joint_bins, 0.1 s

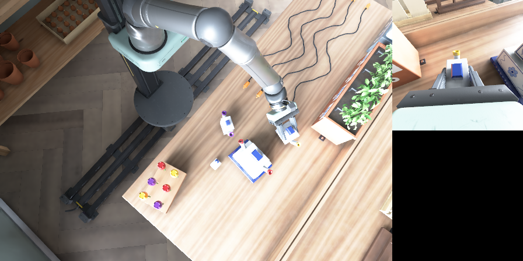R joints 3 57 22 94 -126 43 135, 747 59 62, 77 -28 -58, -34 -94 0, 48. Torso joints 540. Base. Camera 633 -375 1038, -18 20 -96, 77 64 -1

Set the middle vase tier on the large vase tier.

129 118 130 134 133 125 123 87 128 128 128 128
